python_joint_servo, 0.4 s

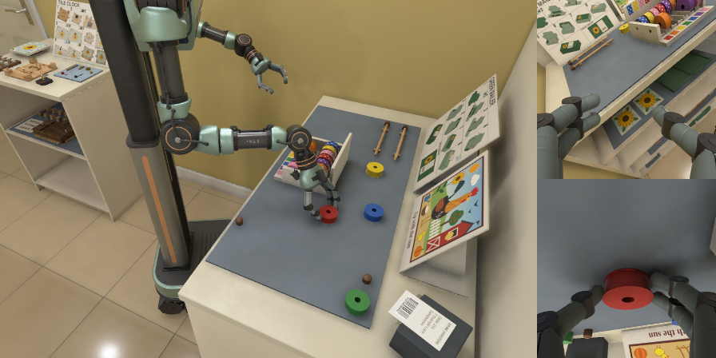R joints -5 13 94 -11 -69 -36, 468 -399 28, 35 -38 -86, 75 66 1, 49, tips 0 -32 145, 12 33 146, -12 35 147. L joints -33 39 108 101 -36 -21, 385 239 121, 57 -67 -47, -81 -40 -43, 56, tips 0 37 146, 12 -36 147, -12 -36 147. Torso joints 907. Base. Camera 246 -1112 782, 6 75 -66, 100 -8 0
right.servo_j([-0.091, 0.230, 1.649, -0.192, -1.211, -0.622])
right.gripper.move(0.049)
right.move_thumb(0.000, -0.032, 0.145)
right.move_index(0.012, 0.033, 0.146)
right.move_middle(-0.012, 0.035, 0.147)
left.servo_j([-0.572, 0.687, 1.893, 1.760, -0.623, -0.361])
left.gripper.move(0.056)
left.move_thumb(0.000, 0.037, 0.146)
left.move_index(0.012, -0.036, 0.147)
left.move_middle(-0.012, -0.036, 0.147)
torso.move(0.907)
base.move(0.000, 0.000, 0.000)

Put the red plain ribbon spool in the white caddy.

right.servo_j([-0.134, 0.287, 1.790, -0.083, -1.293, -0.574])
right.gripper.move(0.032)
right.move_thumb(0.000, -0.022, 0.143)
right.move_index(0.012, 0.025, 0.145)
right.move_middle(-0.012, 0.023, 0.145)
left.servo_j([-0.573, 0.689, 1.895, 1.762, -0.621, -0.362])
left.gripper.move(0.055)
